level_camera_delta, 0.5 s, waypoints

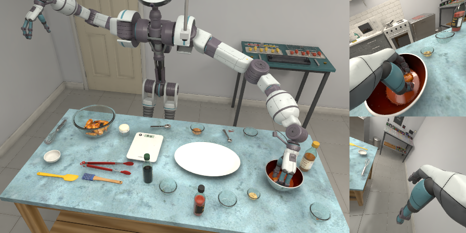R -861 612 1648, 0 100 -1, -54 -1 -84, 119, tips 21 -14 152, 30 130 154, 6 130 155. L 543 1028 839, -24 97 -6, 10 9 99, 36, tips 23 -31 153, 30 -89 154, 6 -85 154. Base. Camera 1060, 2 61 79, 100 -3 0

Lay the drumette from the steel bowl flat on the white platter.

R500500500t500500500i500500500m500500500 L500501500500500500511t498506500i500496500m500493500 B500500500
